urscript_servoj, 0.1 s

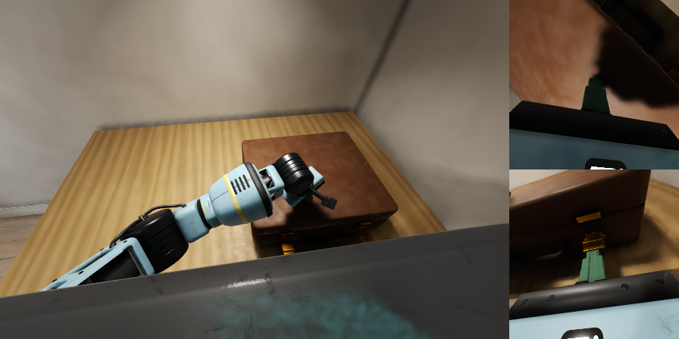R joints 41 72 -118 114 -69 -77 -40, 261 -387 815, 95 1 -31, 0 -100 -1, 0. L joints 60 -11 -72 76 39 -74 101, 400 -221 909, 20 -43 -88, -36 80 -48, 0. Torso joints 509. Base. Head -8 50. Camera 100 -10 1429, 64 -9 -76, -14 -99 0
servoj([0.7236, 1.2605, -2.0609, 1.9899, -1.2087, -1.3506, -0.6952]) # right
rq_move(255) # right
servoj([1.0443, -0.1987, -1.2521, 1.3261, 0.6816, -1.2843, 1.7584]) # left
rq_move(255) # left
set_torso([0.509])
set_base([0.000, 0.000, 0.0000])
set_head([-0.1397, 0.8718])

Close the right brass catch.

servoj([0.7366, 1.2902, -2.0529, 2.0256, -1.2092, -1.3337, -0.7090]) # right
servoj([1.0398, -0.2044, -1.2584, 1.3031, 0.6809, -1.2747, 1.7519]) # left
set_head([-0.1411, 0.8716])
